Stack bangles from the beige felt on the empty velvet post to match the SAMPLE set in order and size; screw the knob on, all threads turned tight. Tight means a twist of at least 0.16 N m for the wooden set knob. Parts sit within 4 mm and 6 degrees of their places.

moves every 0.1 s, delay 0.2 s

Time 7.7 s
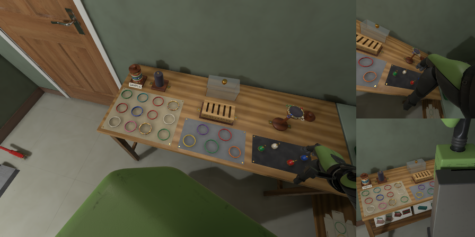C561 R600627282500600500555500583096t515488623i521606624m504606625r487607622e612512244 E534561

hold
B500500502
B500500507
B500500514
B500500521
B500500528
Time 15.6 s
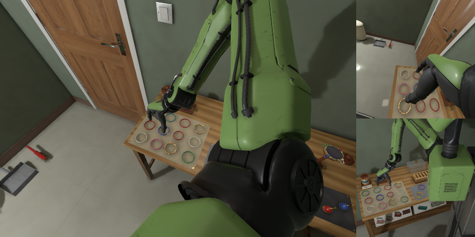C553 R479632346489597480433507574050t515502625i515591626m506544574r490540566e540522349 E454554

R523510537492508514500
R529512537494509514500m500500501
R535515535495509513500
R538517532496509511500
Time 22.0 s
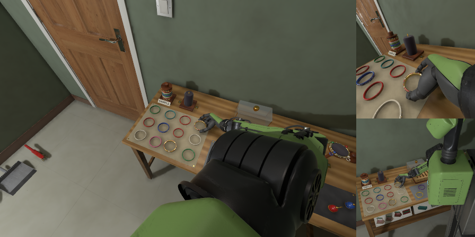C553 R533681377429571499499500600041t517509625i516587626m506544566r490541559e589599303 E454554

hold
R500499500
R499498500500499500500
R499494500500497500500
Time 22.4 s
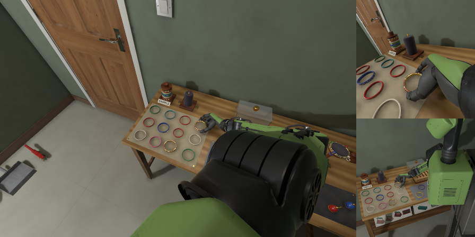C553 R534680376429571499499501600041t517509625i515586626m506544566r490541559e589598303 E454554

R499487502500495500500
R496476512500495500500
R492467522500496500500
R488464531500500500500
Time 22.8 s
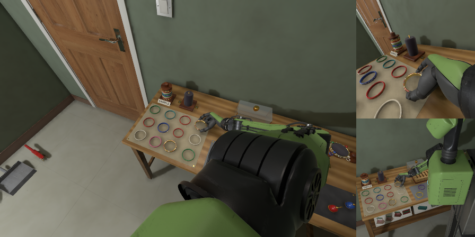C553 R533678376429571496495501600041t517509625i515586626m506544566r490541559e590596305 E454554

R485465536500505501500
R485467538500510501500
R486470536500513501500
R489478529500516501500
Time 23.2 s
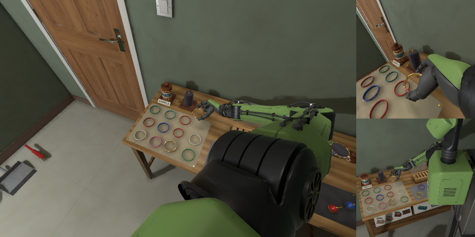C554 R529663388429570496495501600041t517509625i515586626m506544566r490541559e590585315 E454554

R490485522500517500500
R492491515500518500500
R494495511500518500500
R496497507500518500500
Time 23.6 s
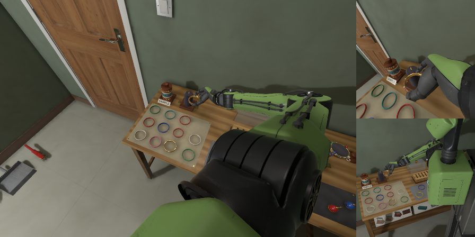C554 R524653402429570511517501599041t517509625i515586626m506544566r490541559e588581321 E454554

R496498506500518500500
R496498506501518500500
R495498507501518500500
R493499512501517500500
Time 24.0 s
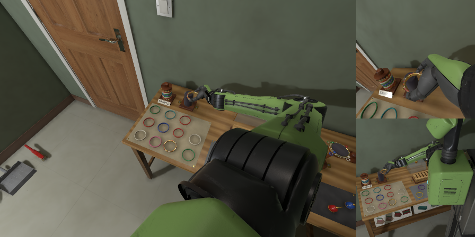C553 R522652407436569532546501589041t517509625i515586626m506544566r490541559e585589319 E454554

R491499517500516500500
R491499518500512500500
R493499516500507500500
R497499510
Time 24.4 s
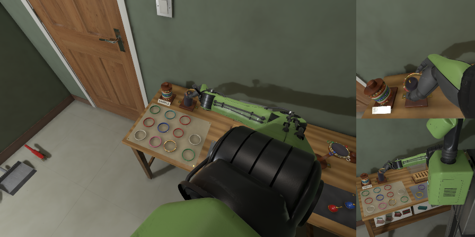C553 R519651413445569547566501575041t517509625i515586626m506544566r490541559e575602318 E454554

Rt499504500
hold
hold
hold
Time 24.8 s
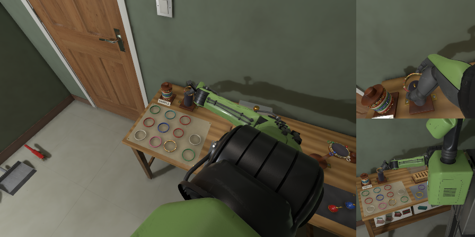C554 R518651416447570549569501573041t517509625i515586626m506544566r490541559e572604318 E454554

hold
hold
R498505501500498500500
R497512502500496500500
R498518502500495500500
